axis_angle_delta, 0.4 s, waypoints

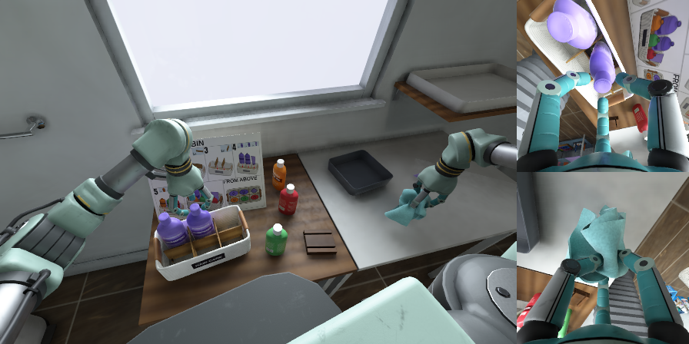R 280 -690 144, 0 -1 -100, -96 30 -1, 13, tips 0 -3 146, 13 13 148, -19 12 143. L 502 -2 216, -1 1 -100, 100 -4 -1, 42, tips 0 29 146, 25 -14 147, -25 -15 147. Base. Head -23 46. Camera 100 -35 724, 64 -27 -72, -39 -92 0

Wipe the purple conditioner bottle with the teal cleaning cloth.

right position: 0.0 0.0 0.0; rotation: -0.08 0.46 -0.89 0.6; gripper: 1.7; thumb: 0.0 2.7 -1.9; index: -3.6 -2.7 -3.0; middle: 1.8 -1.1 -1.1
left position: 0.0 0.0 -2.1; rotation: -0.90 -0.28 0.32 0.7; gripper: 4.2; thumb: 0.0 0.0 0.0; index: 0.0 0.0 0.0; middle: 0.0 0.0 0.0
base: 0.0 0.0 0.0
